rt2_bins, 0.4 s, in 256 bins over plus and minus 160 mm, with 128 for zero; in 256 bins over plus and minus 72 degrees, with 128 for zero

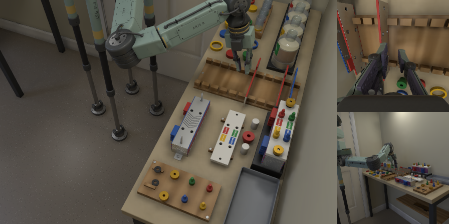R 711 81 108, 24 11 -96, -87 -42 -26, 20. Base. Camera 1169 -644 889, -48 40 -78, 65 76 -1

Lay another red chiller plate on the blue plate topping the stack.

0 134 182 122 118 148 127 212 128 128 128
